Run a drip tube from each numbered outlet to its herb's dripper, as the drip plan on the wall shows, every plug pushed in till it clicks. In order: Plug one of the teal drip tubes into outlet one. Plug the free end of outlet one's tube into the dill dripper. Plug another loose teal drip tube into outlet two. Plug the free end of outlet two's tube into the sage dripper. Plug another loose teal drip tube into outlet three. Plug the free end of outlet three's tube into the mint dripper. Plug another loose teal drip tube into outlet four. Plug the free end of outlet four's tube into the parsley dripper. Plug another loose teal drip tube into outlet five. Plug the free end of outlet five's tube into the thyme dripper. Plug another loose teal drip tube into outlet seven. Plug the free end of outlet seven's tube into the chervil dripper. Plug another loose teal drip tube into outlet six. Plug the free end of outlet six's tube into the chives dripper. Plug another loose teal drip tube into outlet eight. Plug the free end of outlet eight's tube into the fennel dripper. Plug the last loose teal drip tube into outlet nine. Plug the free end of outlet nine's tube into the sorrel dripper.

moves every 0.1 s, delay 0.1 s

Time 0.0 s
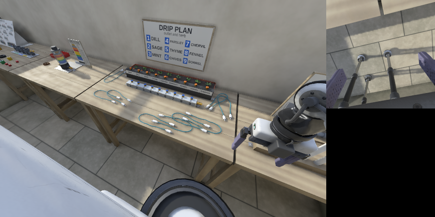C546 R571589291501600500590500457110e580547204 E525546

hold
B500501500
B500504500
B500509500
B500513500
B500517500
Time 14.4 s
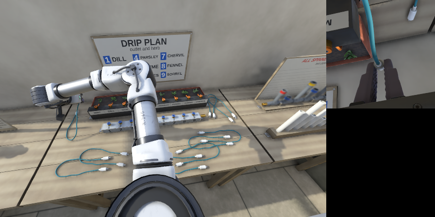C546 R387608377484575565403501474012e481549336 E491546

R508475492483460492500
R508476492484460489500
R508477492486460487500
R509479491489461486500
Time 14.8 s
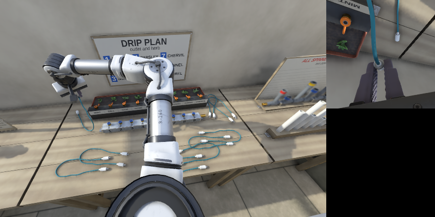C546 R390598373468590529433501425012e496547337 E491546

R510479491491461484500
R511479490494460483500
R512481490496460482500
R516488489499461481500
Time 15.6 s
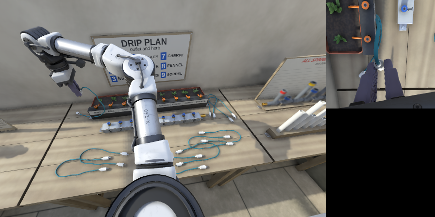C546 R402588365506600503535501406012e482544334 E491546

R520520490512462486500
R521521491514462488500
R521523491515462489500
R522525490516462491500
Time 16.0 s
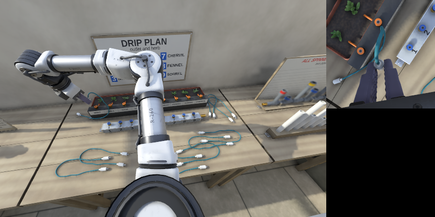C546 R410596361519594527580501440012e488542334 E491546

R524529488516464494500e540512505
R527535485511475497500e539522507
R528541484505488499500e530522505
R520539488502496500500
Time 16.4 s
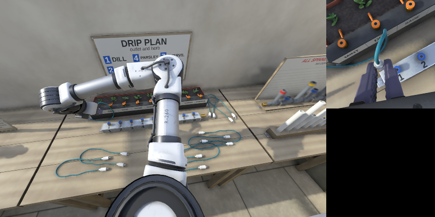C546 R422611354507583555599500488012e503545336 E491546

R511531493
R504517497
R501506499
hold
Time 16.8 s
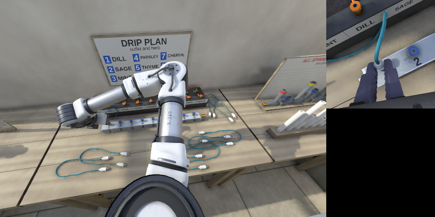C546 R426622351506583556599500489012e508550337 E491546

hold
R500503500
R501506501
R501507501
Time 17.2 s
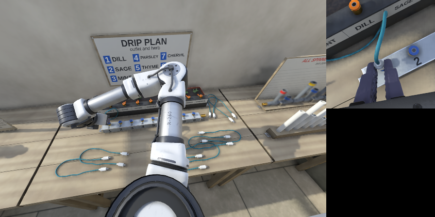C546 R426623351506583556599500489012e507551337 E491546

R500507500
R499511499
R500515500
R500519500
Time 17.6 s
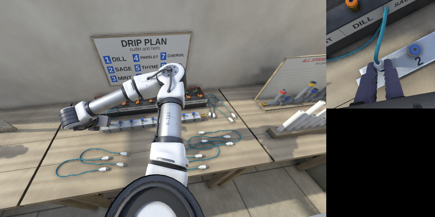C546 R426625352506582557599501489012e507552338 E491546

R500523500
R500524500
R500518500
R501509500
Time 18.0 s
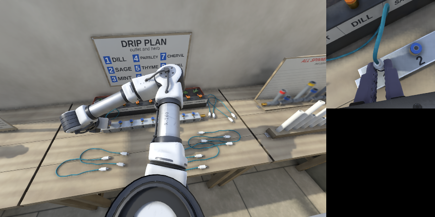C546 R426627352506581559599501489012e505553339 E491546

R501501500
R500499500
hold
hold
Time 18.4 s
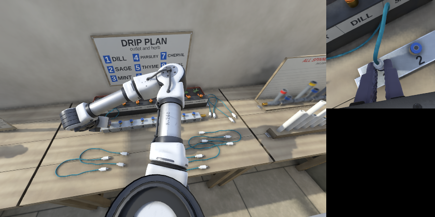C546 R426627351506583556599500489012e506552338 E491546

R500499500500500500518
hold
hold
hold
hold
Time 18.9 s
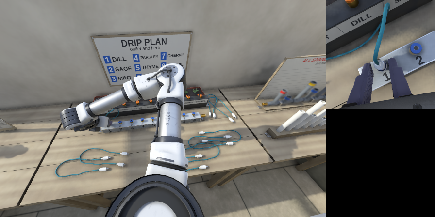C546 R426627352506583556599500489030e507552338 E491546

hold
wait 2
R498487494
R495473488499503500500
R488465491493515502500
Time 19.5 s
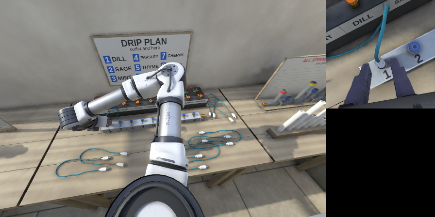C546 R426623350506583555599500489030e506551337 E491546

R481467498485528504540e475500502
R477473503482535506540e472508504
R476480506482537508540
R475487508483538512540
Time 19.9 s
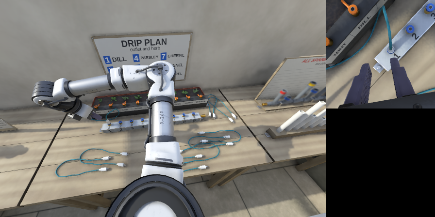C546 R418611349518593532586501450030e498550338 E491546

R475492509485538514540
R475495510488537515540
R475496510490537517540
R476498510493538519540
